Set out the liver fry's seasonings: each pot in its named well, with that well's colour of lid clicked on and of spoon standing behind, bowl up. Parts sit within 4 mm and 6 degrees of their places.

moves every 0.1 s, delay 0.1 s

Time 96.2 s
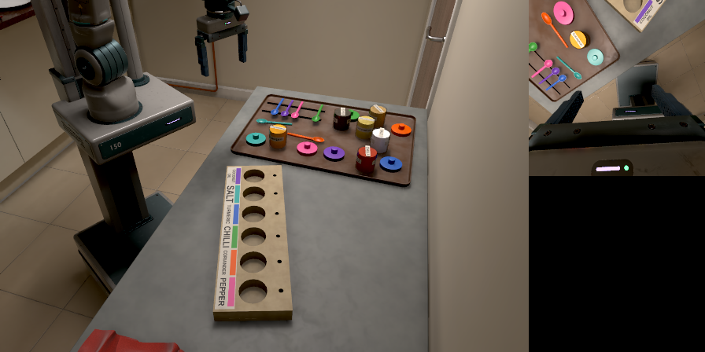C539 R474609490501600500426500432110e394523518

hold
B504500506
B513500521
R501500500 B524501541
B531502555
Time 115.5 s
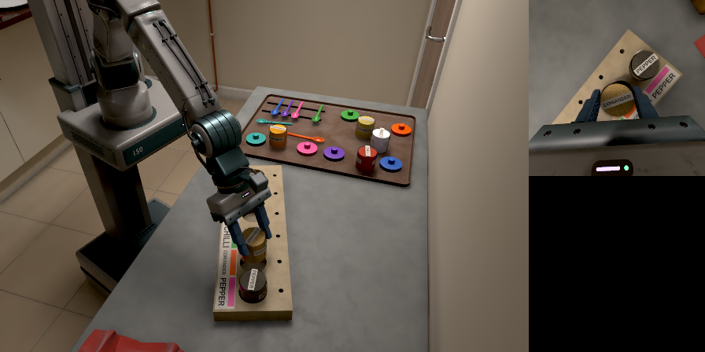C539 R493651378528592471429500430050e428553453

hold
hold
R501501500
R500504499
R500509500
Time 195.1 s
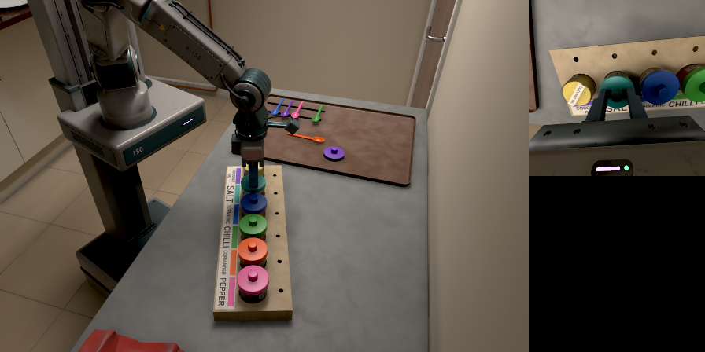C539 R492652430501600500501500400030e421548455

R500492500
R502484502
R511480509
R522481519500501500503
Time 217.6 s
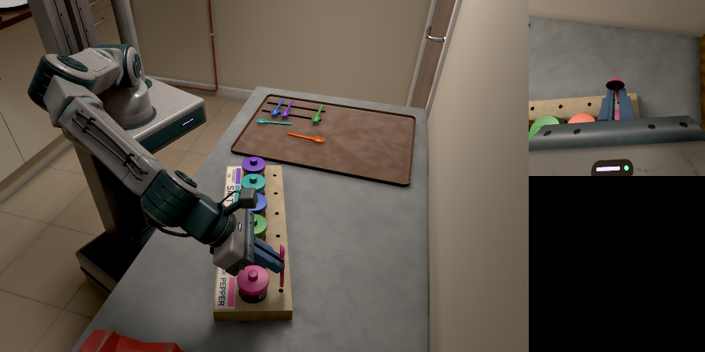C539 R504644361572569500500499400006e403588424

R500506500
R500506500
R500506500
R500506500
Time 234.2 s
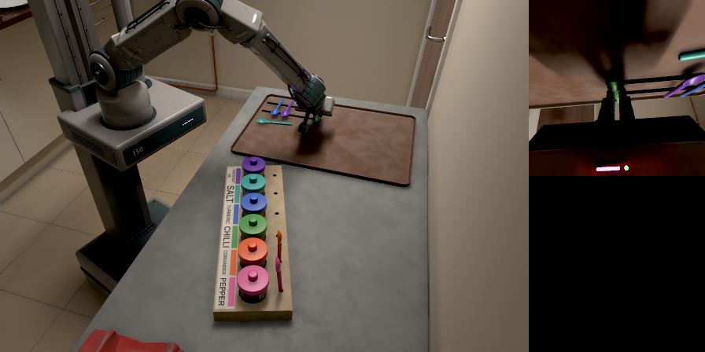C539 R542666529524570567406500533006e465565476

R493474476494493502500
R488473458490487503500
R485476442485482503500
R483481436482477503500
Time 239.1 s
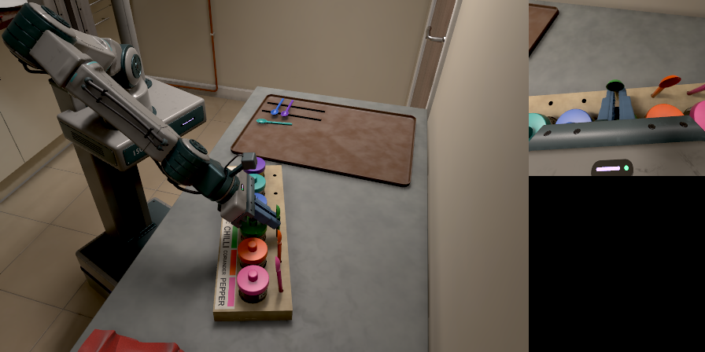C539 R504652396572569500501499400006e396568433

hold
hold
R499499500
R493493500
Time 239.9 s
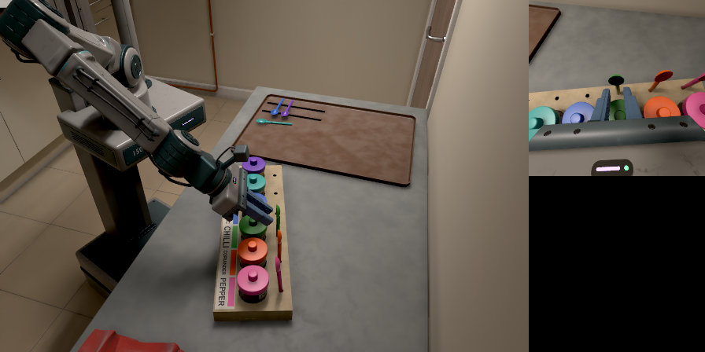C539 R499648397571570499499499400020e393562437

R499495556503514525500e556443564
R506499560504516529500e565455565
R505499556506517531500e559473554
R503499552508519532500e553489540
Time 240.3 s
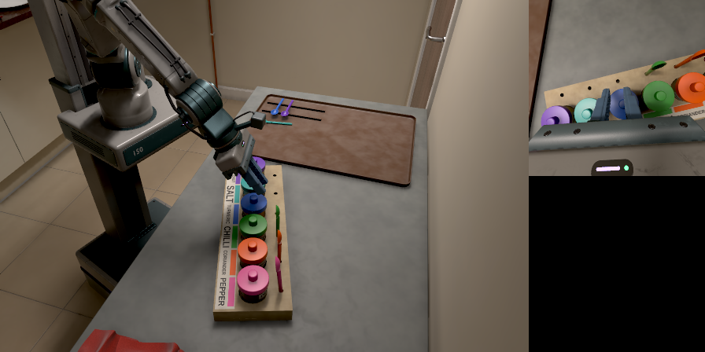C539 R498644417546588492482501402020e410541459

R504500553510521534500e551502526
R506500556513522534500
R506501557516522533500
R505501557520523532500
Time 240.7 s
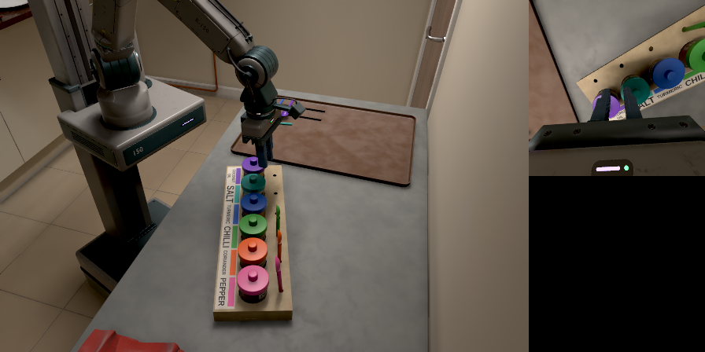C539 R500644439502600499455500411020e430540471

R505501558522524530500
R506501560524525526500
R506501562525527523500
R506500565524528518500
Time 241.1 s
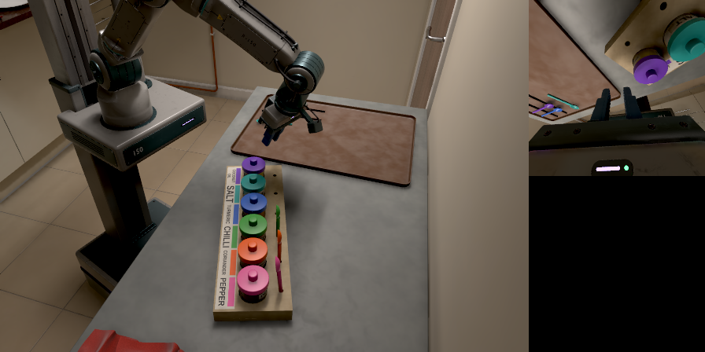C539 R502644466467586539424500435020e449554467

R506501568521529513500
R506501570516530507500
R506500571509531503500
R507500571503530500500
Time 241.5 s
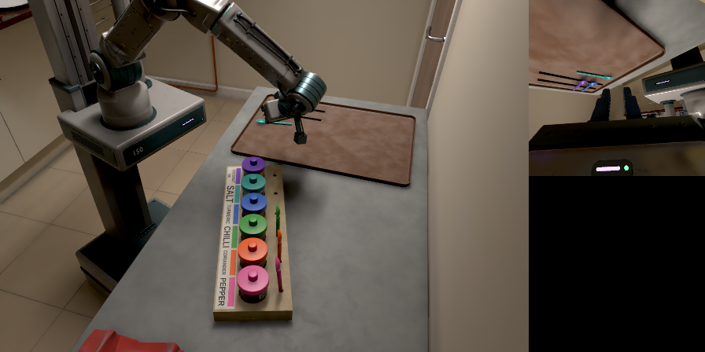C539 R505645493477566571405500470020e448553468

R507500571500528499500e482473521
R507501571500527499500
R507501570500525500500
R505508564499522500500
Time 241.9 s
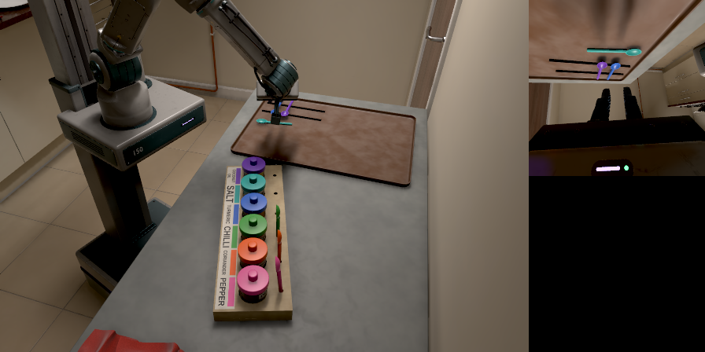C539 R508645522506565576400500508020e442543478

R504521552499518499500
R502531533500513499500
R501531515500508500500
R500523504499504500500
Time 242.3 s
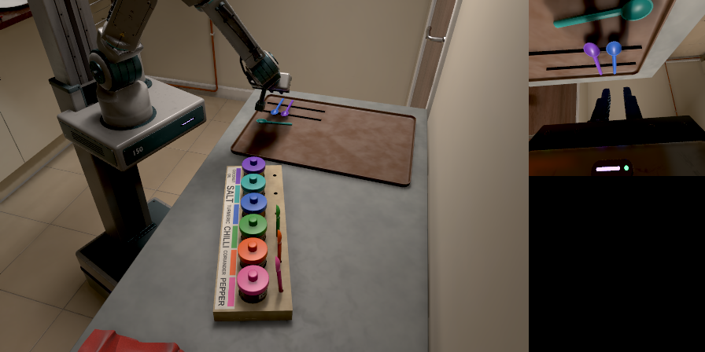C539 R509653541522565572404500530020e447547477

R499512500
hold
hold
hold
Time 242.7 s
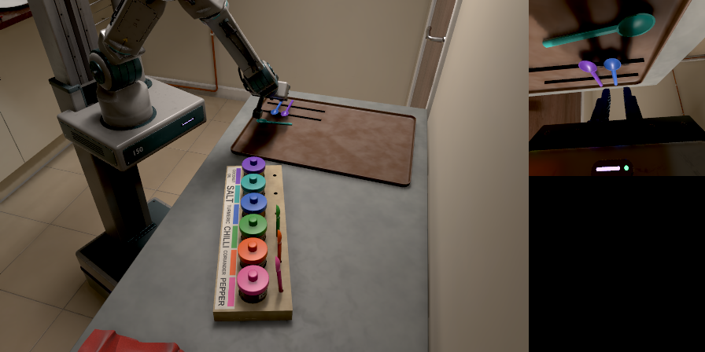C539 R509658541524566571405500532020e449549475

R501507500500502500500
R501514500
R500517499500502500500
R500516499
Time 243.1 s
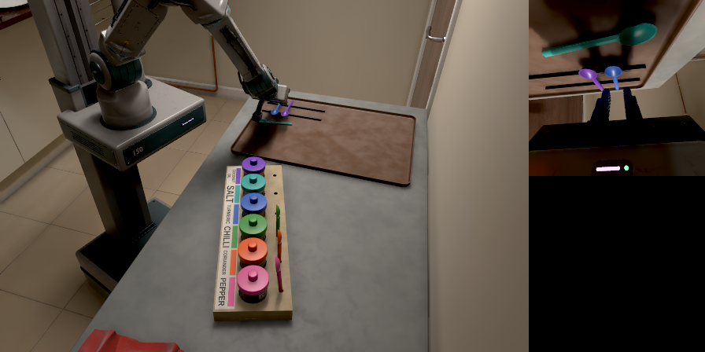C539 R510662541525566571406500534020e451552472

R499512500
R500508500
R500504500
R500502500
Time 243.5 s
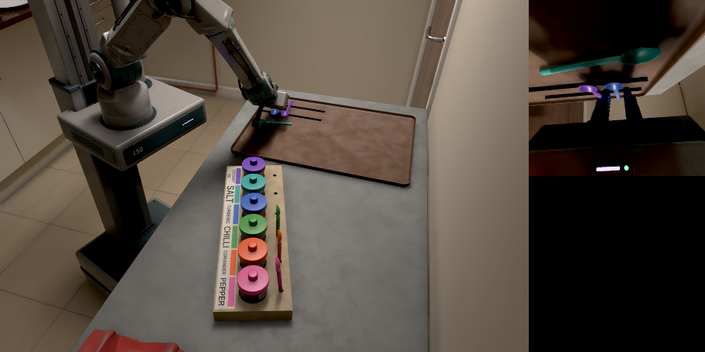C539 R510666541526566571406500534020e453556470

hold
hold
R500500500500500500480
hold
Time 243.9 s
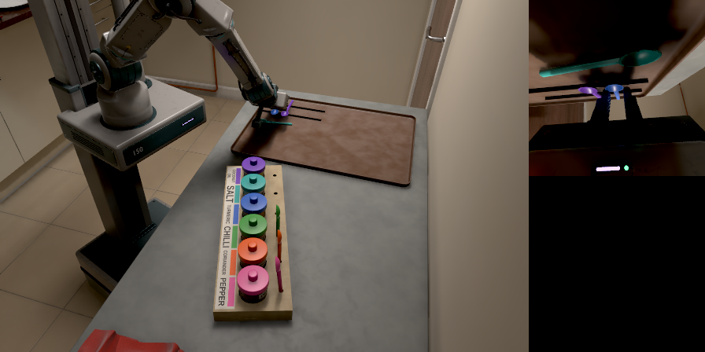C539 R510666541526566571406500534019e453556470

hold
hold
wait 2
R500491498
R500482494501498500500
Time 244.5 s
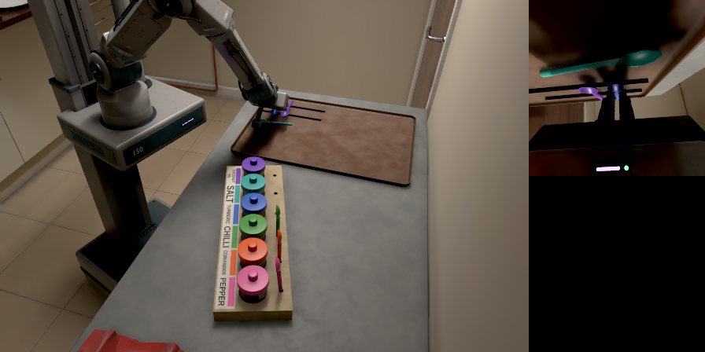C539 R510666541526566571406500534006e453556470

R499473478500493499500
R499470459500487500500
R499471444500481500500
R498476438500477500500
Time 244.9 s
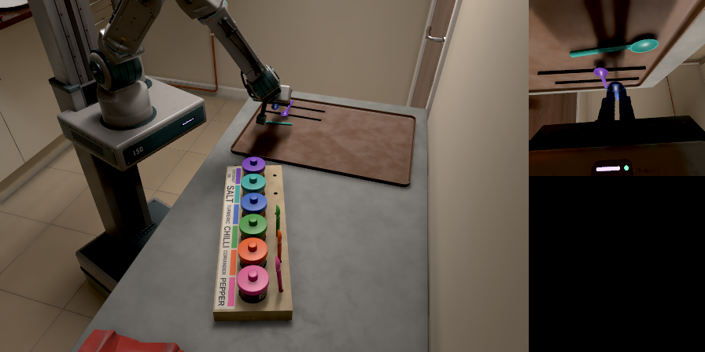C539 R509655529517566573403501523006e447548475

R498481435500473500500
R497483434500471501500
R497485434500469501500
R498486434498467500500
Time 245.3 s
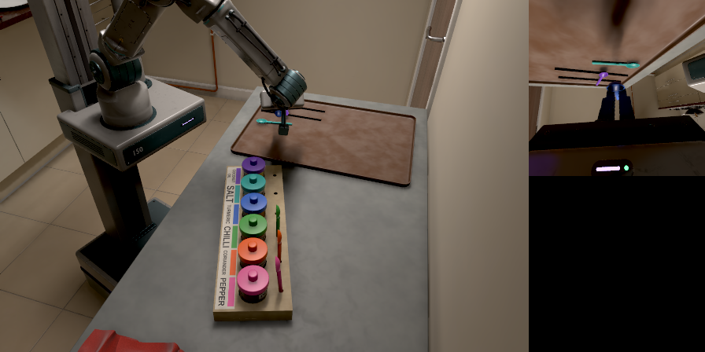C539 R508646500485566574402500480006e449553469

R498486436491467496500
R498486439483468491500
R497486444478470485500
R498488447476471482500
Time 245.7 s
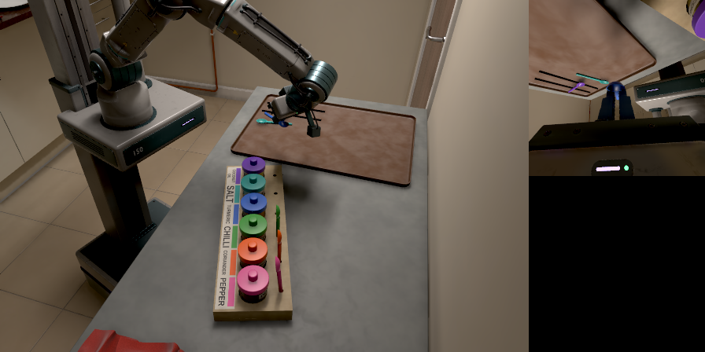C539 R507640475466581547420501440006e451554470

R499489449477473478500
R499489451478474475500
R498489452480476472500
R498489453482477471500
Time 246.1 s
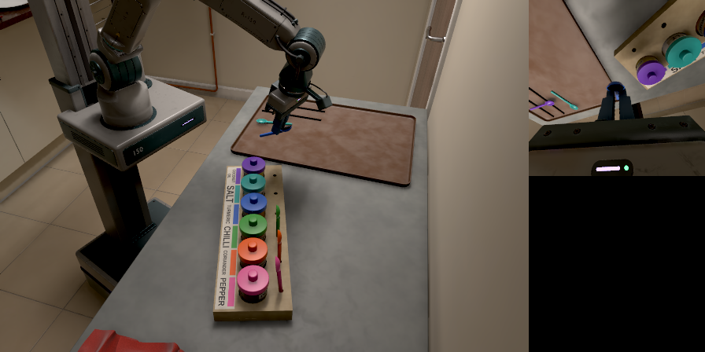C539 R506636457482597513443500418006e443545475

R499490452485478469500
R499490451487478468500e451482497
R499492451490480468500e453491486
R499493451493481469500e459499476
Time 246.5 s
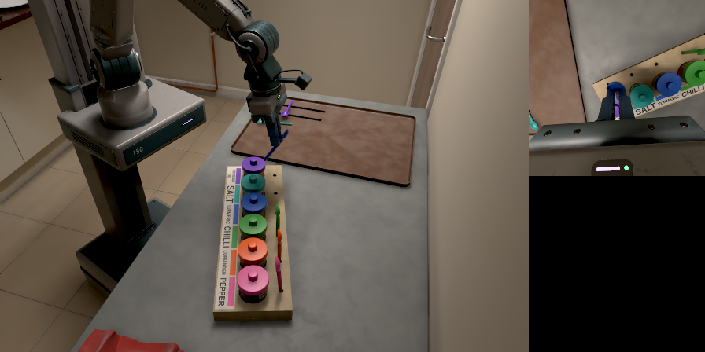C539 R505632435529595493475500403006e420534476

R500501449495482471500e460512459
R499509448497483473500
R498515456499487478500
R499516473500492486500
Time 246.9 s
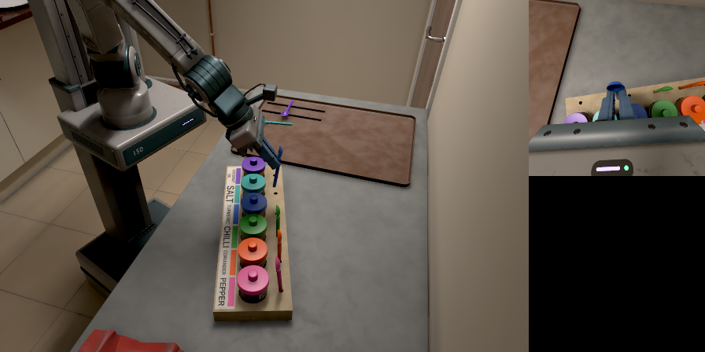C539 R504634415562579498497500400006e403543455

R501514491
R502508499499499498500
hold
hold
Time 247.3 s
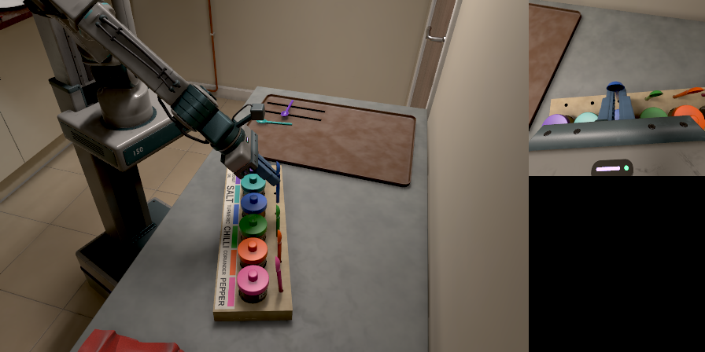C539 R504638413566575500500499400006e399549449

hold
R500508500
R499515500
R499520500
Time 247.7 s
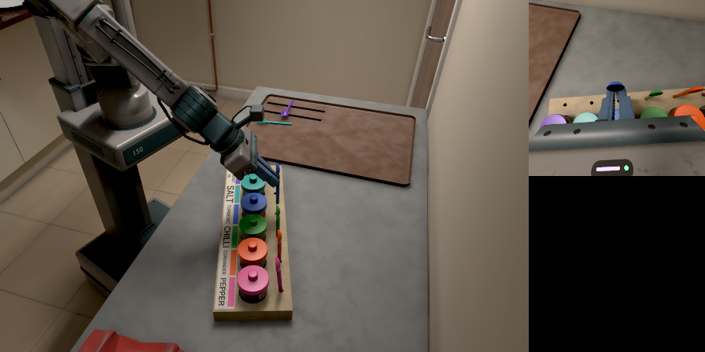C539 R504641413566575500500499400006e400550447

R499520500
R500519501
R500518500
R500515500
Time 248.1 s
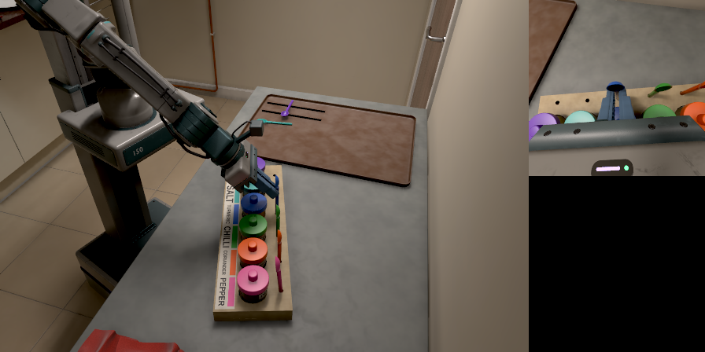C539 R504648413566575500500499400006e400553444

R499513500
R499508500
R500505500
R500502500
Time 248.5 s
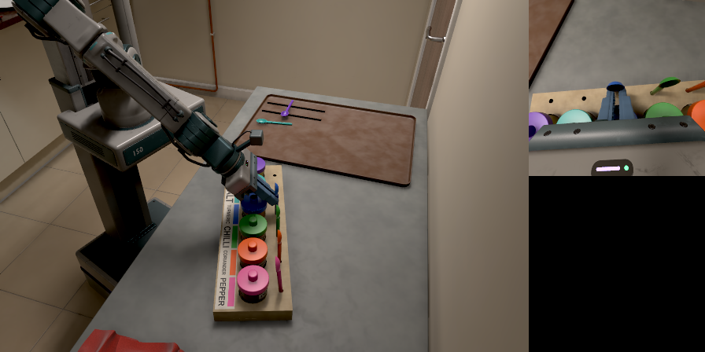C539 R504652413566575500500499400006e400556442

hold
hold
R500500500
R500499500500500501514
hold
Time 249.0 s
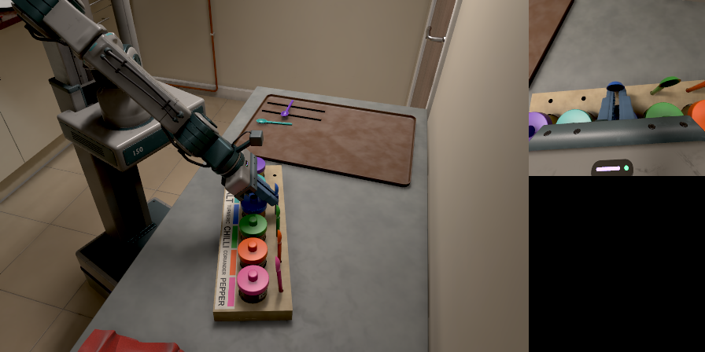C539 R504652413566575500500499400018e400556442

R500499500500500500500
hold
R499498500
R495493501
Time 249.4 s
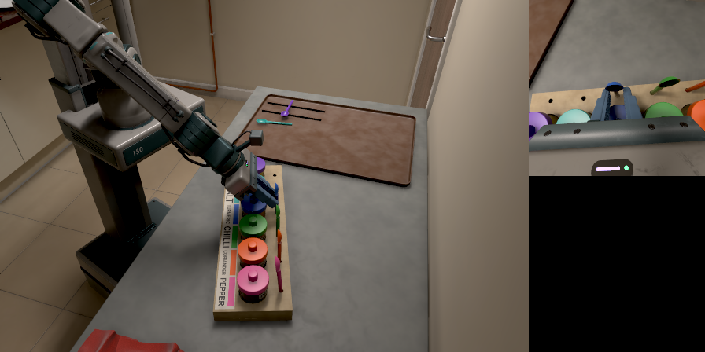C539 R504652413566575500500499400020e400556442

R488486502500499500500
R482480509500495502500
R481477519500490504500
R489484538499479509500
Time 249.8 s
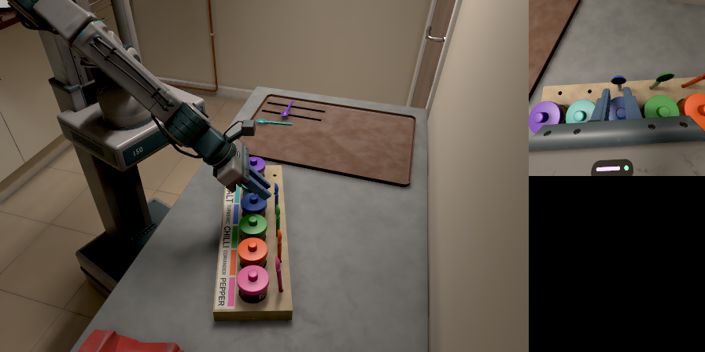C539 R498645416564577504507499400020e395551447

R497494554498470512500
R503501559496464514500
R504503556494462515500
R503502551491462514500
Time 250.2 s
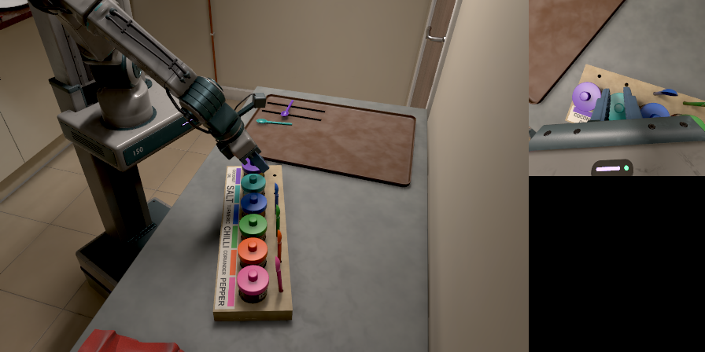C539 R498644436546586522545499411020e400547451

R504502548490462512500
R503502546488462511500
R503502544487462509500
R503502543486462507500
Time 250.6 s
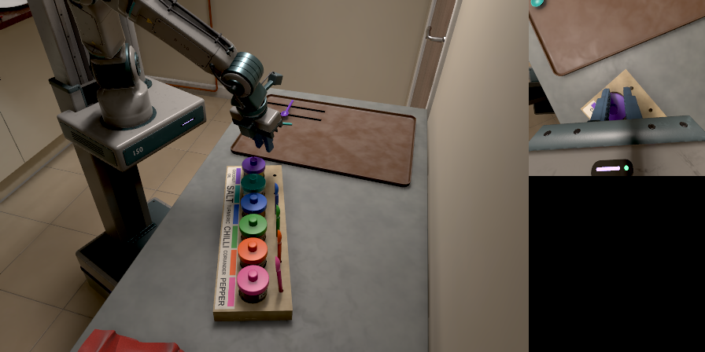C539 R499645455516596524584499446020e414545456

R502501542485462505500
R502501541484463503500
R503501542484463501500
R503502542485462499500
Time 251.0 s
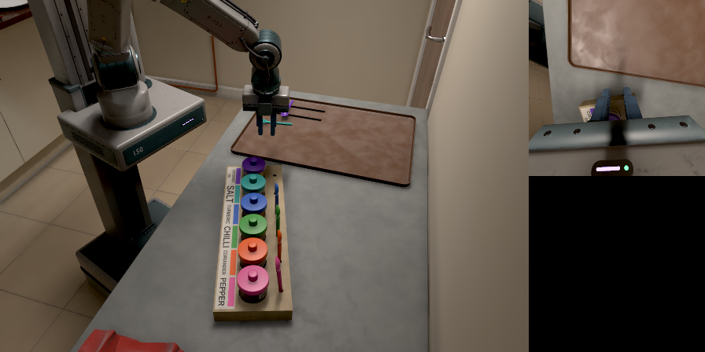C539 R501645474501600504600499504020e426540468

R503502542485462497500
R503502543485463495500
R503501544486463492500
R504501546488462490500
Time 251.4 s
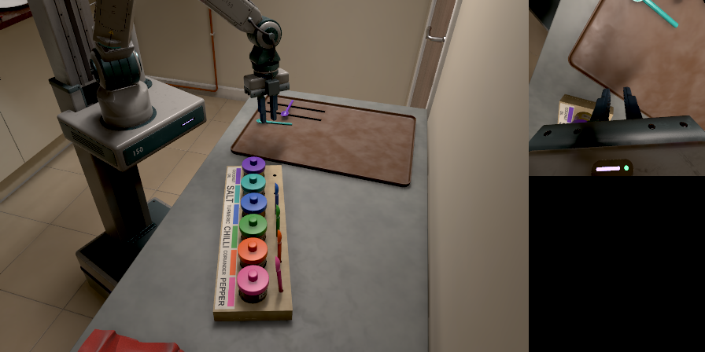C539 R502646492510598485584500554020e429535480

R503502547489462489500
R504503551490463488500
R504505552492464487500e501493526
R504514543494469488500e508498521
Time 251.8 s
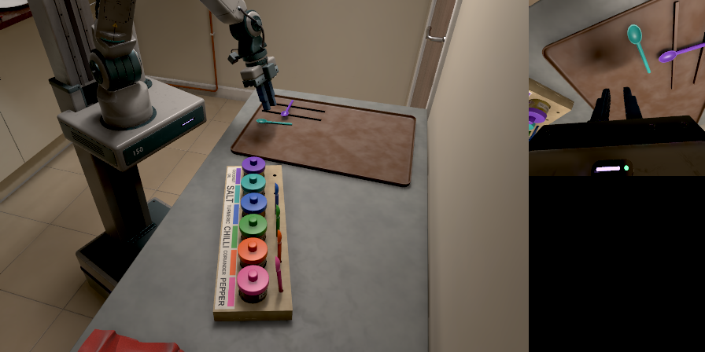C539 R504647513535592483545500589020e429531492

R502524531496474490500e518504513
R502528520498480492500e524509505
R500526510500487495500e524512496
R500519503501494497500
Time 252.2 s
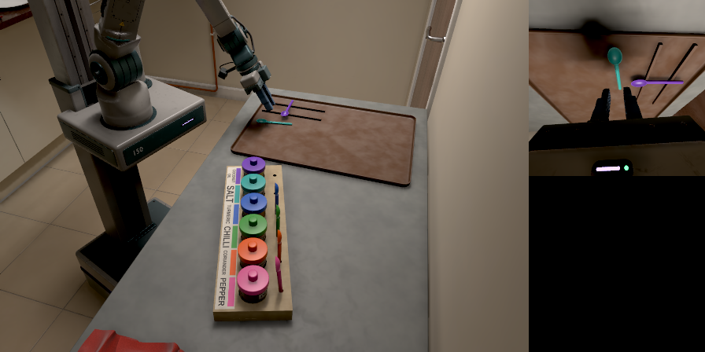C539 R504658522549587491517500599020e438534495

hold
hold
hold
hold
